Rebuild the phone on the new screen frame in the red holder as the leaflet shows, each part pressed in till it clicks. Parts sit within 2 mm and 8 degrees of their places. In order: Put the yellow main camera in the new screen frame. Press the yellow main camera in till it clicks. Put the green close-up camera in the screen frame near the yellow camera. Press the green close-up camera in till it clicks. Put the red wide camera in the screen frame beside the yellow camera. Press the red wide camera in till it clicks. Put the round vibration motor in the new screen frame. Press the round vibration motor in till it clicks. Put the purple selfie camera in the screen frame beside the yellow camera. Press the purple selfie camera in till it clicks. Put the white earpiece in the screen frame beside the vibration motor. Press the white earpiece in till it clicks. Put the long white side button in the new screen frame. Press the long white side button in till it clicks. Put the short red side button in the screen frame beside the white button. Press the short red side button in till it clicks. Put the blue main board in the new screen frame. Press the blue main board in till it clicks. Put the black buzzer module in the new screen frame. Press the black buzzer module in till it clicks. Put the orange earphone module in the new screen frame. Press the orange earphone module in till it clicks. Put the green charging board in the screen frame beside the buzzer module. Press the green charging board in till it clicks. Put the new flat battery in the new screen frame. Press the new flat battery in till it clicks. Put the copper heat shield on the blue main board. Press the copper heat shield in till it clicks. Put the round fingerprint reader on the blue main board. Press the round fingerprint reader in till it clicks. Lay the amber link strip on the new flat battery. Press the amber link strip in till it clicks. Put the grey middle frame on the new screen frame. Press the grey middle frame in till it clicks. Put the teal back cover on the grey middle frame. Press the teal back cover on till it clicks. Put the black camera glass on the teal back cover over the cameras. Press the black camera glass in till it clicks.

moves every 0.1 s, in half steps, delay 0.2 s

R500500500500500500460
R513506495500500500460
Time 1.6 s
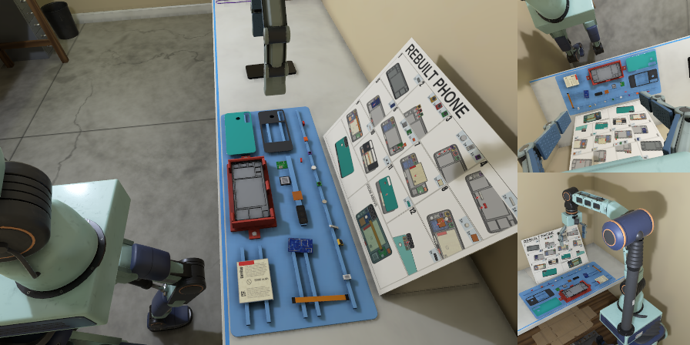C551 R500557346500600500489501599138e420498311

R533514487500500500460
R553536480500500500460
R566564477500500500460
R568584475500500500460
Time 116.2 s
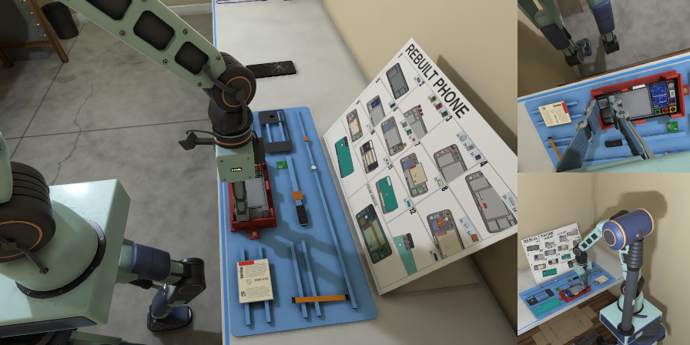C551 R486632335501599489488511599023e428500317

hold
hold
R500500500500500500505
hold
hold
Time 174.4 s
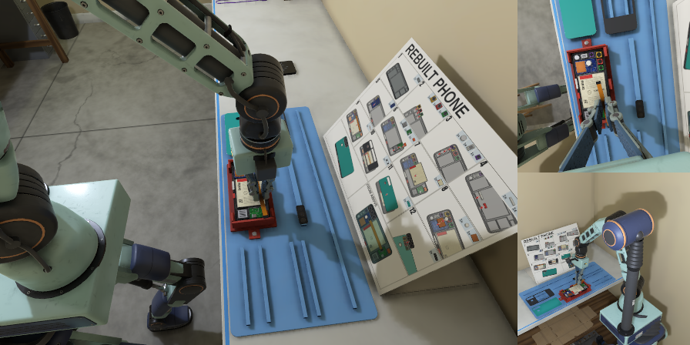C551 R493630345499599511599500514008e431502321

hold
hold
R500500498
hold
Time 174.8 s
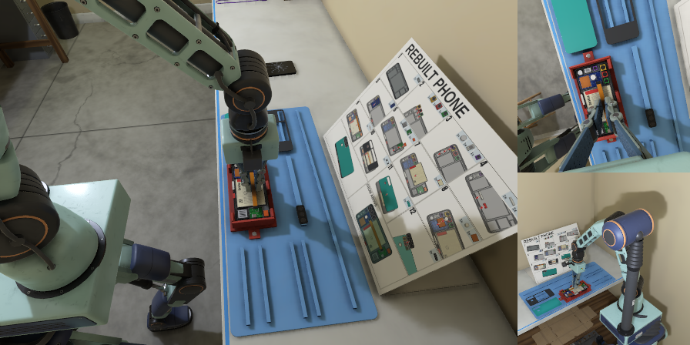C551 R491631349499599512599500512008e431502322

R500504500
R500506500
hold
R500504500
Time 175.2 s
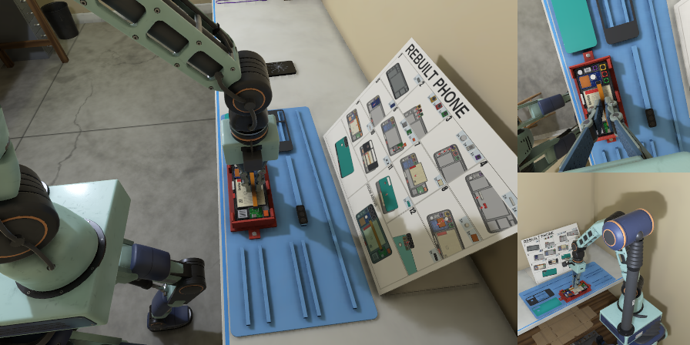C551 R491632349499599512599500512008e431502322

R500504500
R500504500
hold
hold
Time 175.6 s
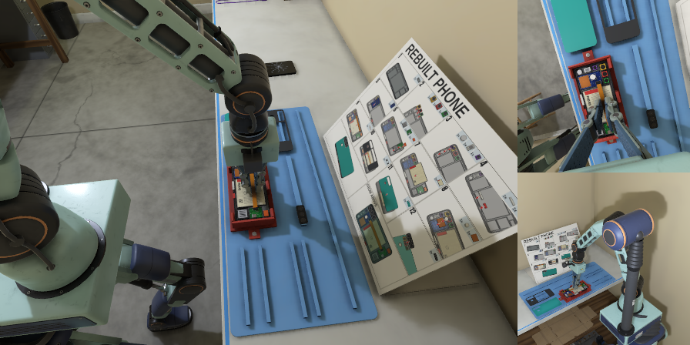C551 R491633349499599512599500512008e432502323

R500500500500500500505
hold
hold
hold
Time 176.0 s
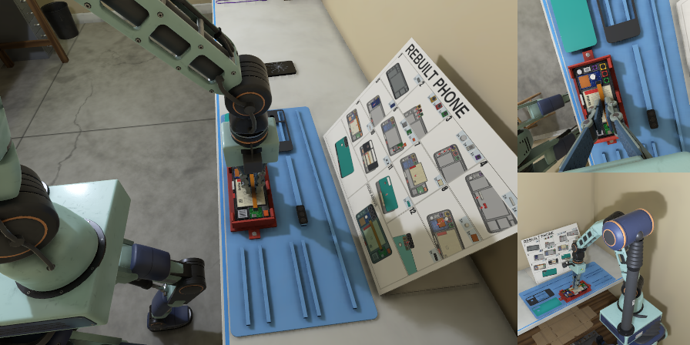C551 R491633349499599512599500512010e432502323

hold
R500496500494500499500
R500492502488500498500
R499492504484500499500
R500496502484500499500
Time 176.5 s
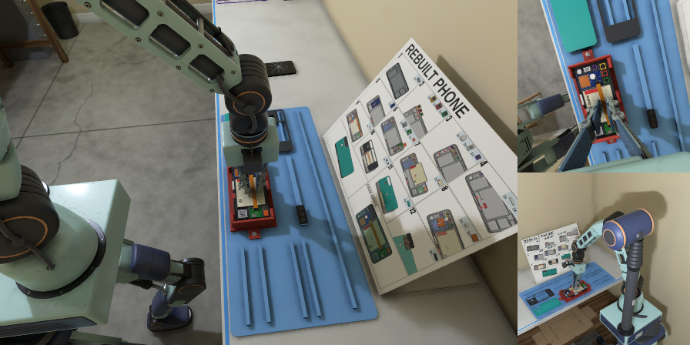C551 R491633349499599511599500512013e431502323

R500500502488502498500
hold
R500500500500500500500
hold
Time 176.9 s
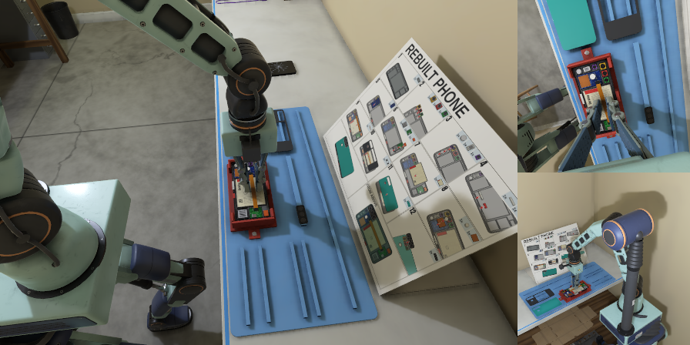C551 R491632350501600500599499512013e430502326

hold
R501504496500496500487
R501510494500494500500
R501512496
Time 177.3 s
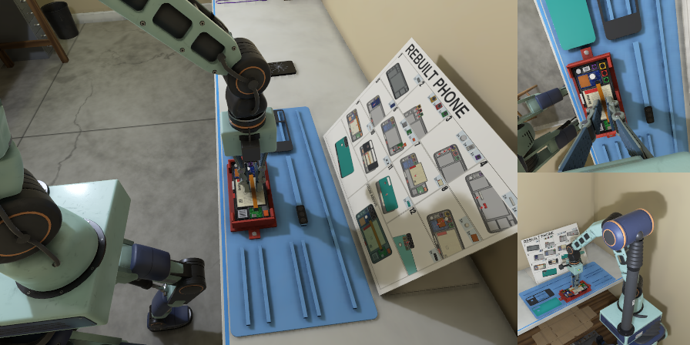C551 R491632350501600500599499512013e430502326

R500510498
hold
hold
R500502500500502500500
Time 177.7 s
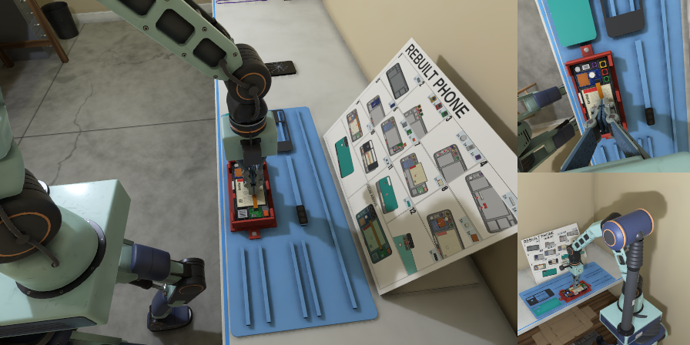C551 R491634349501600500599499514000e431503326

R500502500500506500500
hold
hold
R500504500
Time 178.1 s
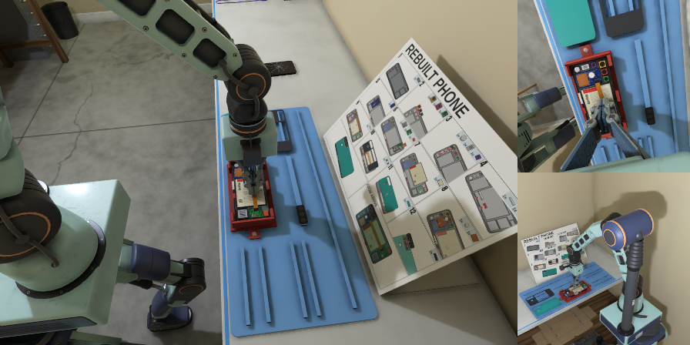C551 R491634349501600500599499512000e431503327

R500506500
R500510500
R500514500
R500518500
R500522500
R500524500
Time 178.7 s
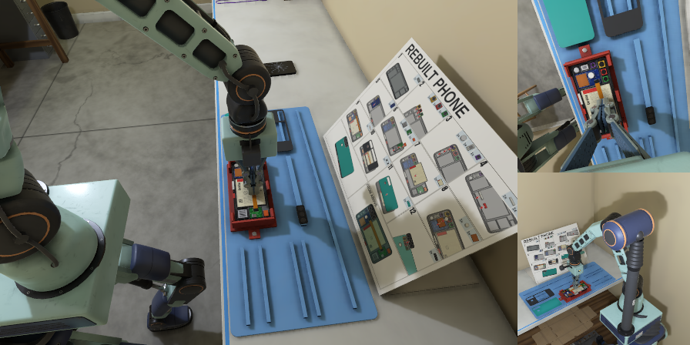C551 R491634349501600500599499512000e431503327

R500526500
hold
hold
R500516500
R500508498
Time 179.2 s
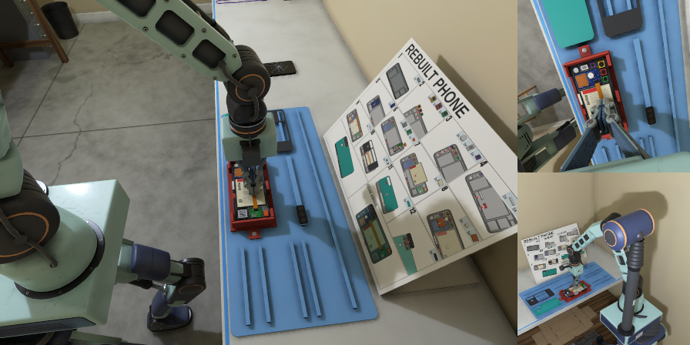C551 R491634349501600500599499511000e432503327

R500506498
hold
hold
R502492509500500500540
R507478524500500500540
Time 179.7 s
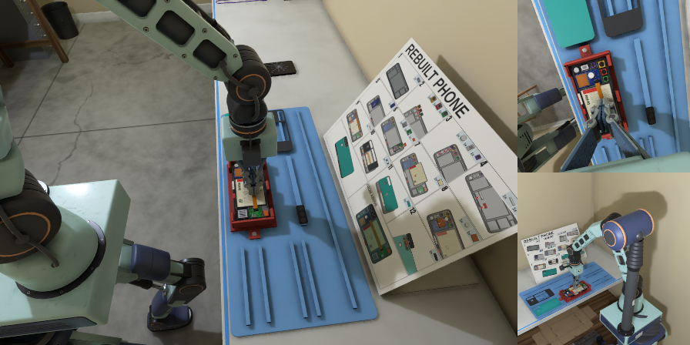C551 R491634349501600500599499512000e431503327

R515472554500500500540
R524480583500500500540
R528490600500500500540
R528498602500500500540
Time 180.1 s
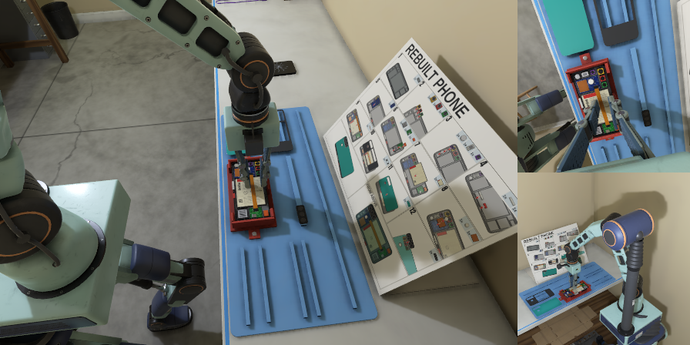C551 R493630354501600500599499511030e431503328

R528502602500500500540
R528510600500498500540e525538566
R529518596500498500538
R526524589
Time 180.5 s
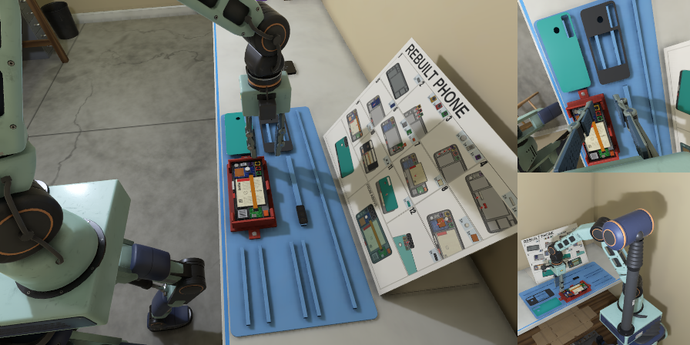C551 R499629376500600500599500511047e437509340

R519528565
R510526541
R507514518
R503504505
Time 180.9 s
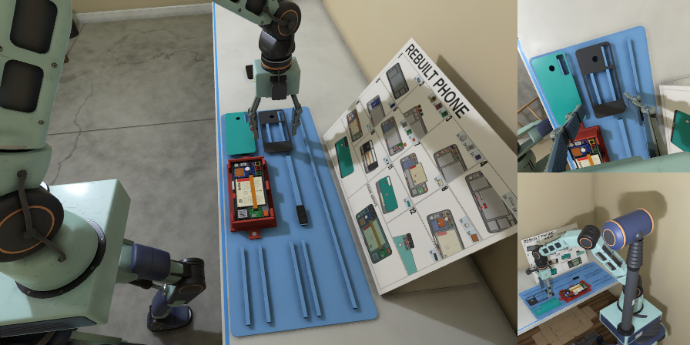C551 R505634394500600499599500512085e442519353

hold
hold
R500502498
R500506498
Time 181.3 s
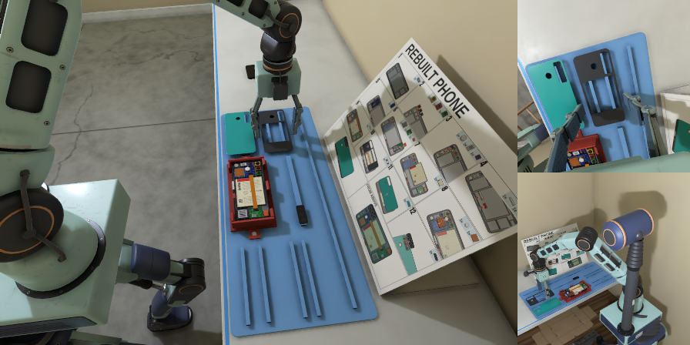C551 R506636397500600499599500512085e443520354

R500510498
R500512498
R500510500
R500508500
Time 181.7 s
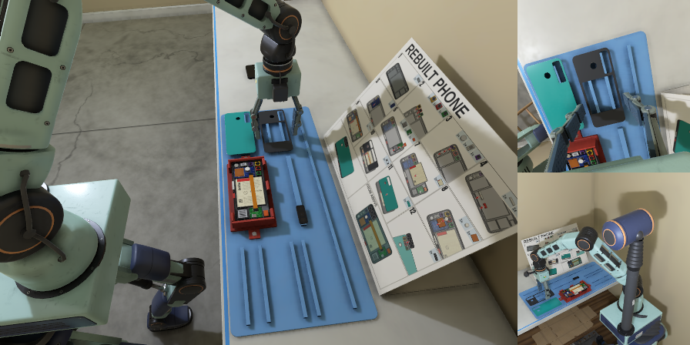C551 R506637397500600499599500512085e444521354

hold
R500502500
hold
hold
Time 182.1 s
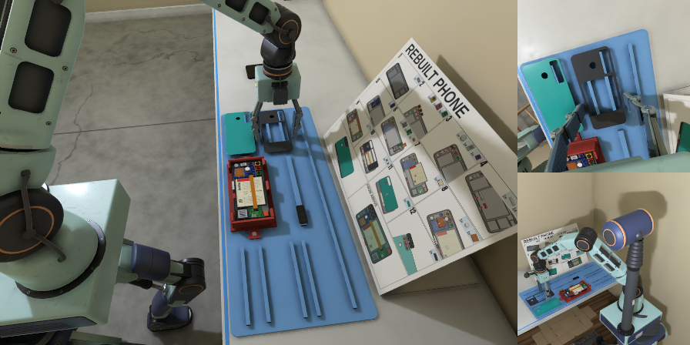C551 R506638396500600499599500512085e444521355

R500500500500502500487
hold
R500500500500500500500
hold
hold
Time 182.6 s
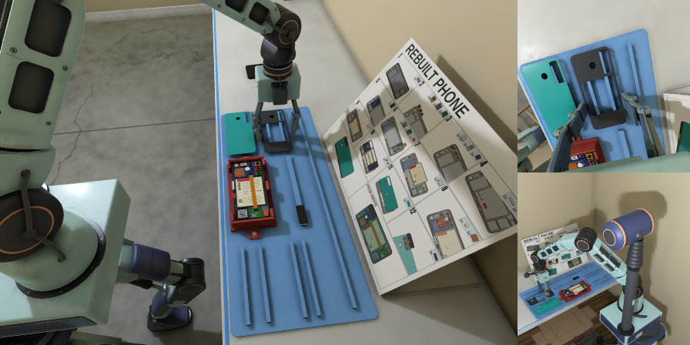C551 R506638396500600499599500512076e444521355

hold
R499484496
R496466489
R489456463
R481458435
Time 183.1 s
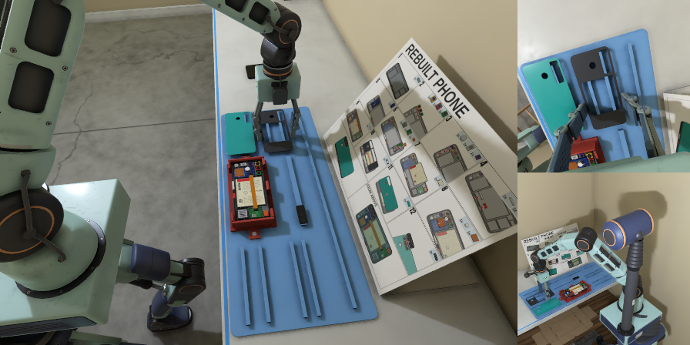C551 R506637396500600499599500512075e444521354

R477468415
R474478411
R473488406
R473492404
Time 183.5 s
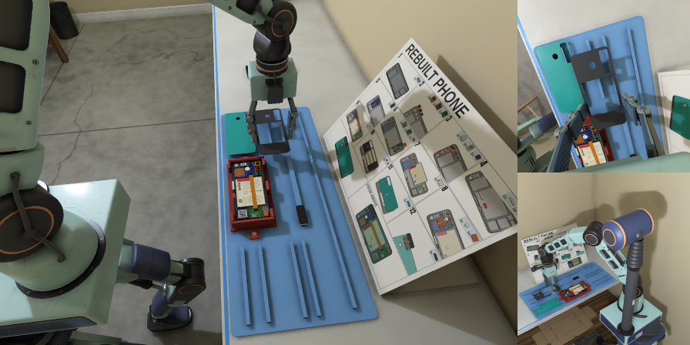C551 R502629384501600500599499512075e438512345

R473498406
R473504406
R474510411500500500500
R475514415
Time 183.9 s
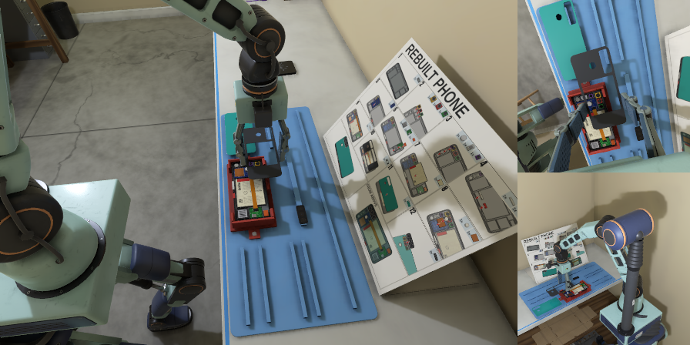C551 R496627364501600500599499512075e432505332

R482518437
R489518463
R495512483
hold
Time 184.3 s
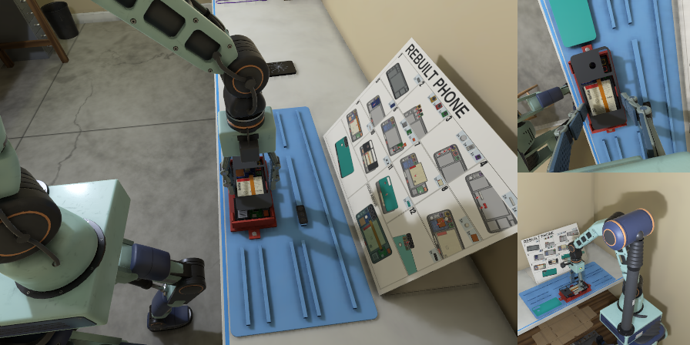C551 R490630346501600501599499512075e428501324

hold
hold
R500502502
R500504502
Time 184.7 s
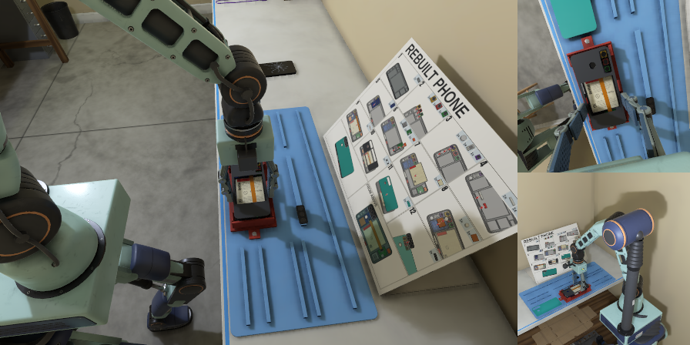C551 R490631344500600500599499512075e428501323

R498508500500500502500
R498508500
R500508500
R500506500
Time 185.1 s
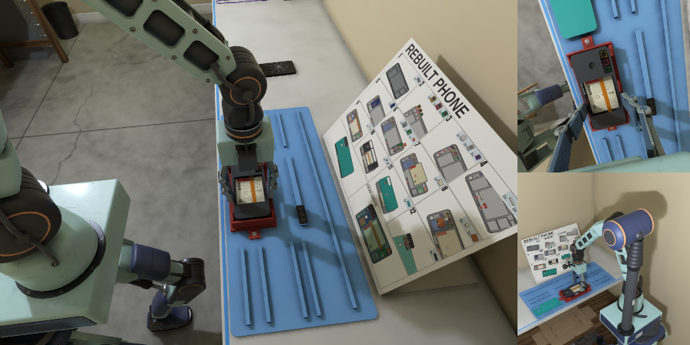C551 R490632344500600500599500512075e429502324

hold
R500502498
hold
hold
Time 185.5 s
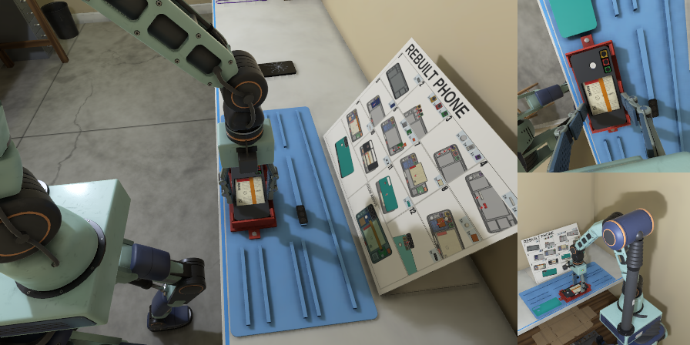C551 R490634344500600500599500512075e430502325

R500500500
R500500500500500500510
R500500500500500500505
hold
hold
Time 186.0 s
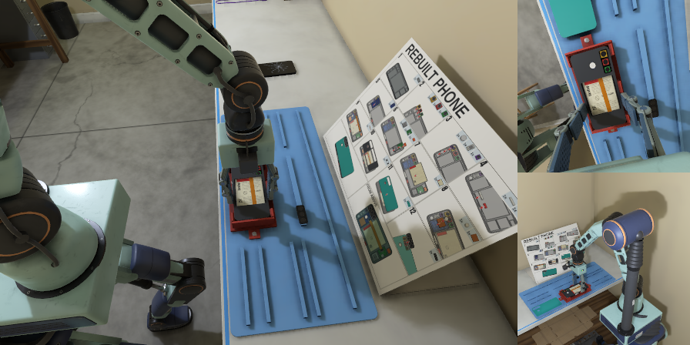C551 R490634344499600500599501512078e430502325

R500496500
R500488500498500498500
R500488500
hold
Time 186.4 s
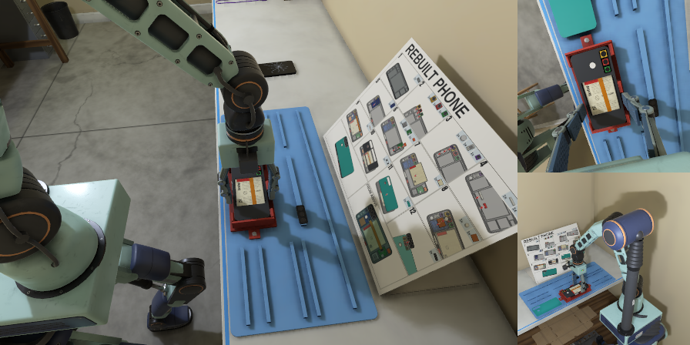C551 R490633344500600500599500512080e430502325

R500500500
hold
hold
R500500500500538500520
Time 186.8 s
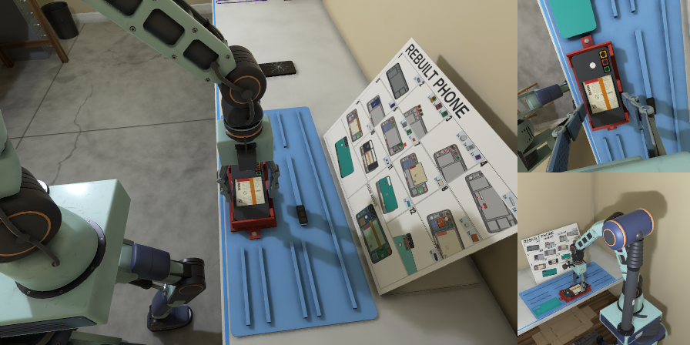C551 R490632344501600499599499512081e429501324

R500500500500576500500
R500500500500592500500
R500500500500590500500
R500500500500592500500
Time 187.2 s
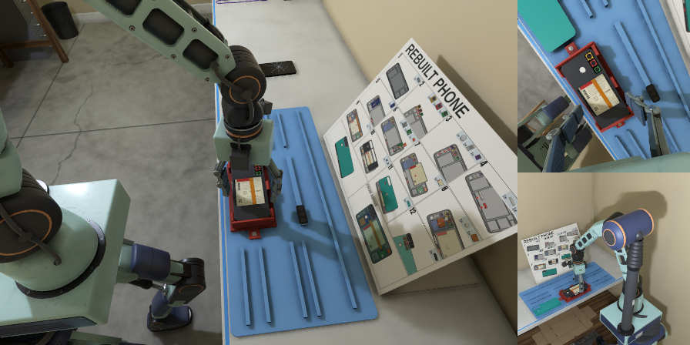C551 R490632344501600499597499476099e428502325

R499500504500586500500
R499502516500560500500
R496504530500532500500
R495504532500516500500
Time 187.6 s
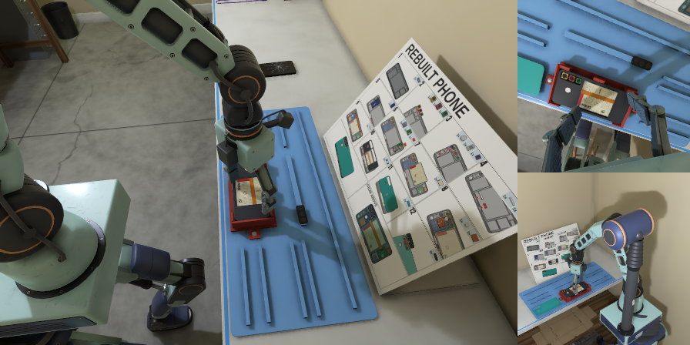C551 R490632345500600499563499422101e427502327

R496504522500510500500
R498506512
R501510504
R502512500
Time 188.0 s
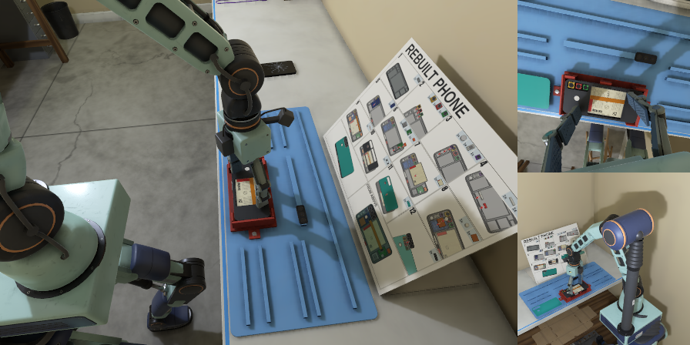C551 R489633350500600499553499415101e427503330

R500514500
R498516500
R498522500500500500500
R498528500
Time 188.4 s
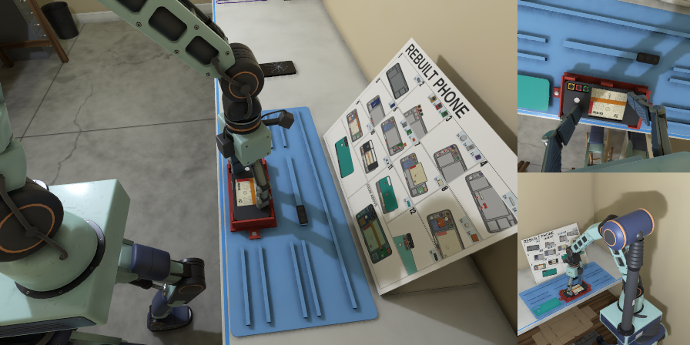C551 R489634351501600500553499415101e428503332

R498534500
R498538500
R500538500
R498538500
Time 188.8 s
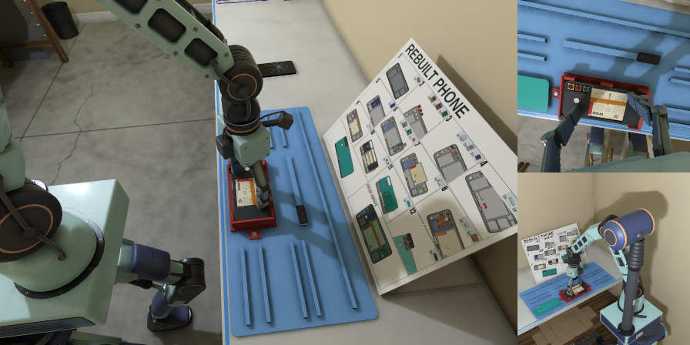C551 R489635351501600500553499415103e429504333

R498536500
R498524500
R498510500
R498508500
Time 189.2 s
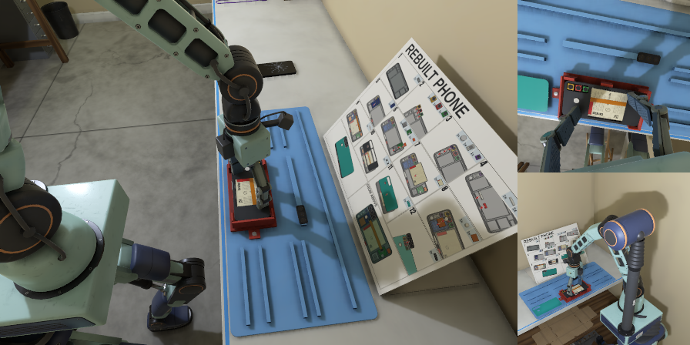C551 R489635351501600500553499415103e429504332

hold
hold
R497496504500496500490
R496480511500488500490
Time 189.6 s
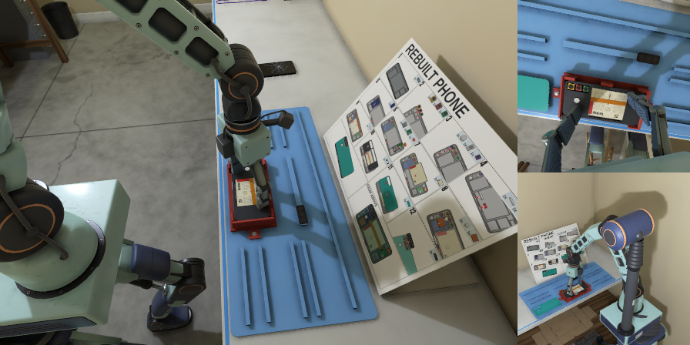C551 R489634351501600500553499415101e428504332

R493472535500470500490
R490472559500452500494
R489482571500444500500
R492494547500464500500
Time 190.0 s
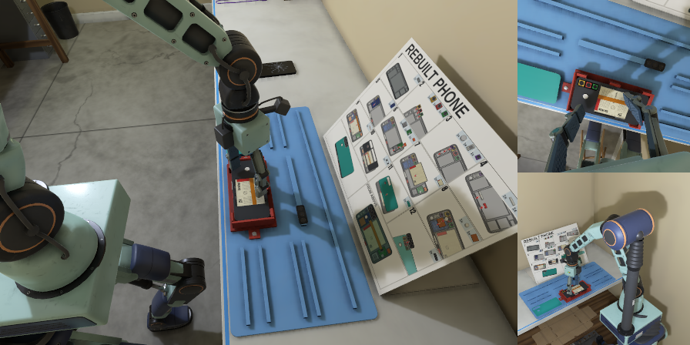C551 R488630358501600500569499428085e426503331

R496500518
R500500500502498500500
hold
hold
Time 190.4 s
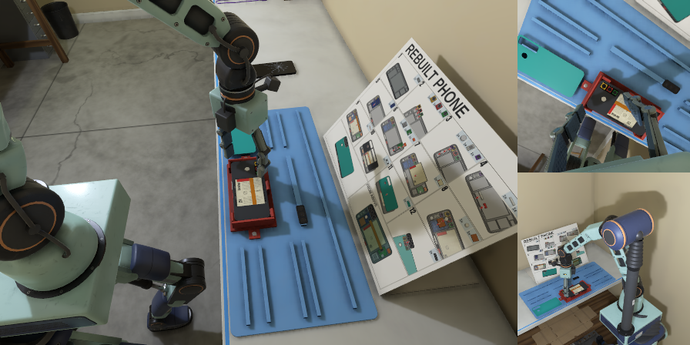C551 R487629364501600499580499440085e426503332

R496500518500490500500
R494498538500478500500
R490496559500462500500
R487496573500450500500
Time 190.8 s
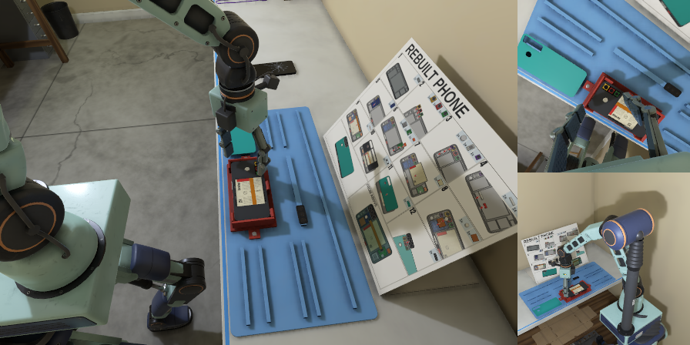C551 R486628366501600500583499445085e426503332

R485500581500444500500
R485506583500440500500
R488518579500442500500
R488528567500448500500
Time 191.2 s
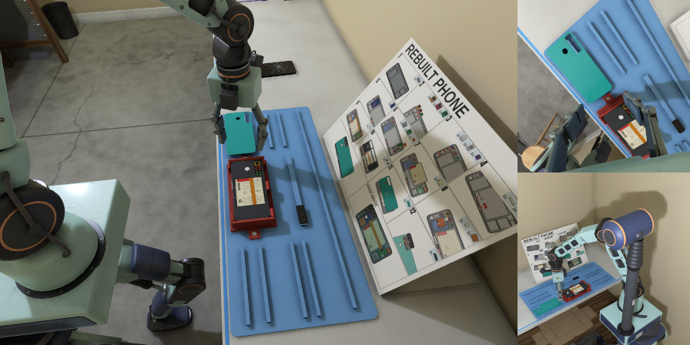C551 R484628382501600500598499479085e427505338

R493534545502466500500
R495530523502484500500
R498518508
hold
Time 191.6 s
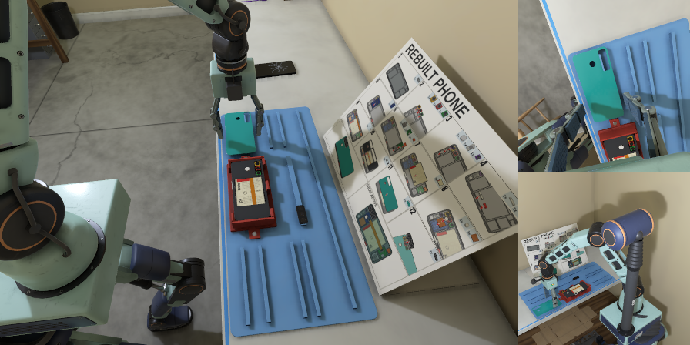C551 R482634395501600499599500511085e430510346

hold
hold
hold
R500504500
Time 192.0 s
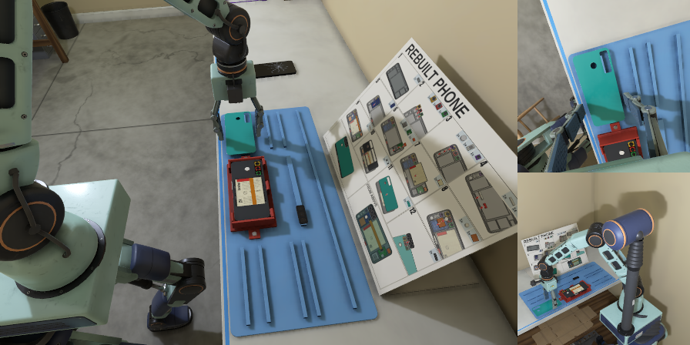C551 R481635395501600500599499512085e431511347

R500508500
R500512500
R502512500
R502508500
R500506500
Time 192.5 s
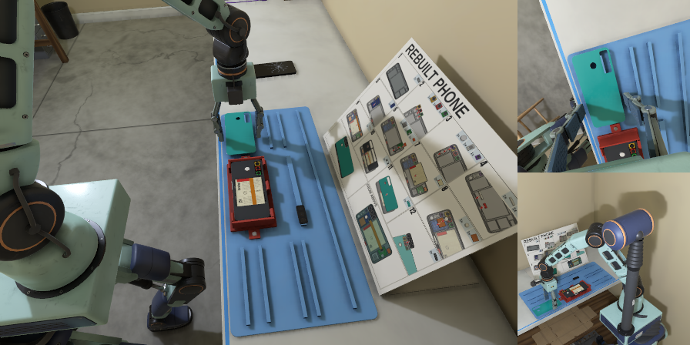C551 R481637395501600500599499512085e432511348

hold
hold
hold
R500500500500500500487
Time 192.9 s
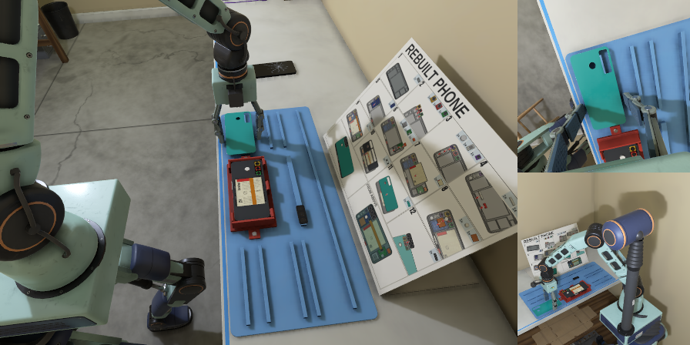C551 R482638395501600500599499512085e432512349

hold
hold
hold
hold
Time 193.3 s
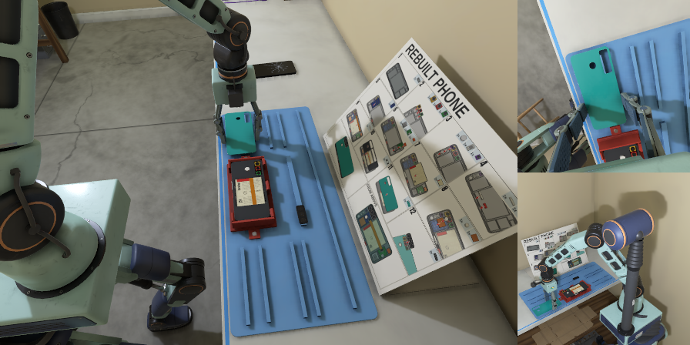C551 R482638395501600500599499512075e432512349

hold
R501480494
R502460482
R508454451
R515460419
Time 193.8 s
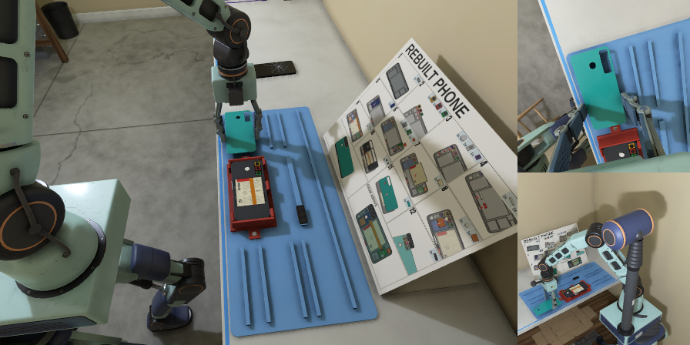C551 R482635394501600500599499512075e432511348

R516470401
R518480393
R519492391
R519500391
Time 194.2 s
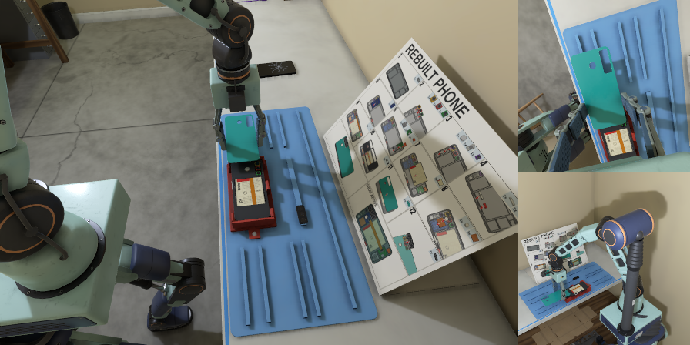C551 R484628377501600501599499512075e429505336

R520508394500500500500
R519514400
R514518425
R508518453
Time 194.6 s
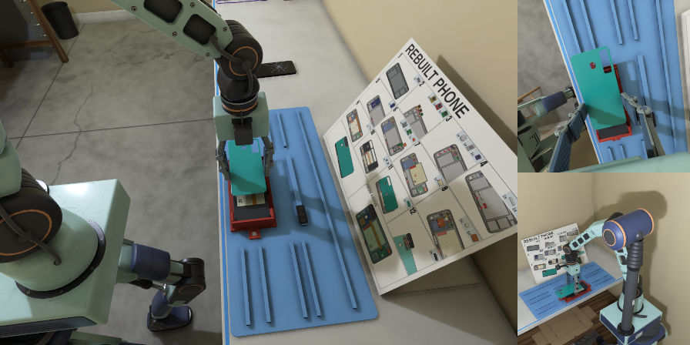C551 R489629351500600501599500512075e428501324

R503512476
hold
hold
R502500502
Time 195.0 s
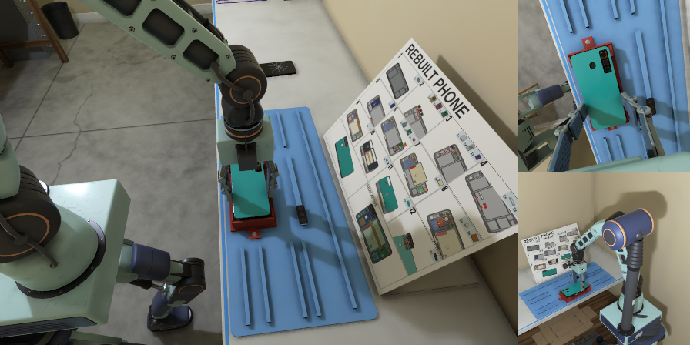C551 R490631344500600501599500512075e429501323

hold
R500504500
R500506500
R500506500
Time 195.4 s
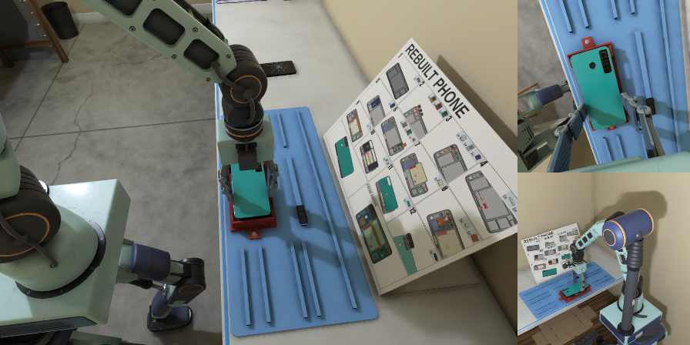C551 R490631344500600500599500512075e429501323

R500506500
R500506500
R500504500
R500502500
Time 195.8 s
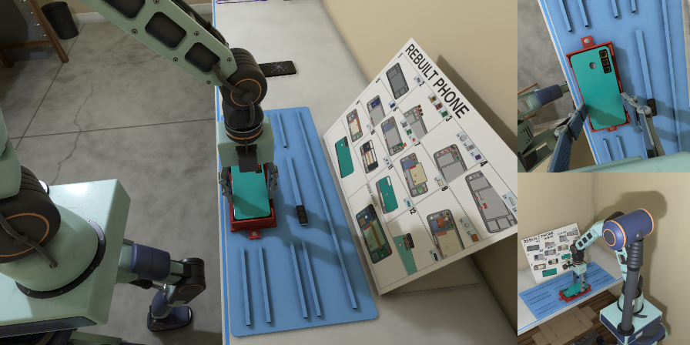C551 R490633344500600500599500512075e430502323

hold
hold
R500500500500500500510
R500500500500500500505
hold
